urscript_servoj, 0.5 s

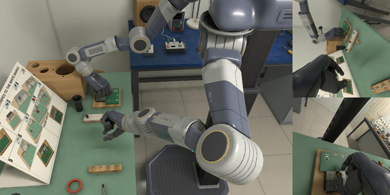R joints -2 45 0 29 19 -105 -149, 467 -149 29, 0 0 -100, -88 48 0, 9, tips 17 30 107, 18 64 108, 7 43 74, -10 40 66, -22 39 60. L joints 76 76 -138 114 -27 -16 32, 417 194 151, 67 13 -73, -18 98 1, 4, tips 15 -33 125, 16 -60 125, 6 -44 74, -10 -40 66, -21 -39 59. Torso joints 709. Base. Camera 309 741 855, -5 -72 -69, -100 6 1
servoj([-0.0340, 0.7836, -0.0080, 0.5022, 0.3358, -1.8402, -2.6079]) # right
rq_move(232) # right
set_thumb([0.017, 0.030, 0.107]) # right
set_index([0.018, 0.064, 0.108]) # right
set_middle([0.007, 0.043, 0.074]) # right
set_ring([-0.010, 0.040, 0.066]) # right
set_little([-0.022, 0.039, 0.060]) # right
servoj([1.3328, 1.3305, -2.4105, 1.9911, -0.4702, -0.2759, 0.5506]) # left
rq_move(243) # left
set_thumb([0.015, -0.033, 0.125]) # left
set_index([0.016, -0.060, 0.125]) # left
set_middle([0.006, -0.044, 0.074]) # left
set_ring([-0.010, -0.040, 0.066]) # left
set_little([-0.021, -0.039, 0.059]) # left
set_torso([0.709])
set_base([0.000, 0.000, 0.0000])

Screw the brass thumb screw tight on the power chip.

servoj([-0.0350, 0.7836, -0.0061, 0.5003, 0.3365, -1.8370, -2.6035]) # right
rq_move(253) # right
set_thumb([0.017, 0.035, 0.107]) # right
set_index([0.019, 0.058, 0.108]) # right
set_ring([-0.010, 0.041, 0.066]) # right
set_little([-0.021, 0.040, 0.060]) # right
rq_move(244) # left
set_thumb([0.015, -0.032, 0.124]) # left
set_index([0.015, -0.061, 0.126]) # left
set_middle([0.006, -0.044, 0.073]) # left
